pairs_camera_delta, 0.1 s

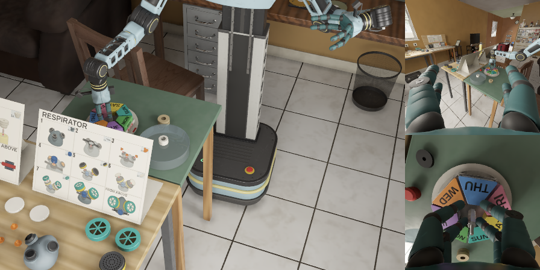R -382 -86 2022, 0 70 72, -25 -69 68, 25, tips 19 -21 131, 19 20 131, -19 13 133, -19 -16 134. L 408 -345 1753, -94 29 -18, -33 -66 68, 112, tips 19 66 131, 19 -66 131, -19 -66 131, -19 66 131. Base. Camera 1451, 0 -70 -71

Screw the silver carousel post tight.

R: position x=+0 y=+0 z=+0 rotation rx=+0.0 ry=+0.0 rz=+0.1 grip=+11 thumb thumb_x=+0 thumb_y=-6 thumb_z=+0 index index_x=+0 index_y=+6 index_z=+0 middle middle_x=+0 middle_y=+5 middle_z=+0 ring ring_x=+0 ring_y=-4 ring_z=-1 | L: position x=+0 y=+0 z=+0 | base forward=+0 left=+0 turn_left=+0.0
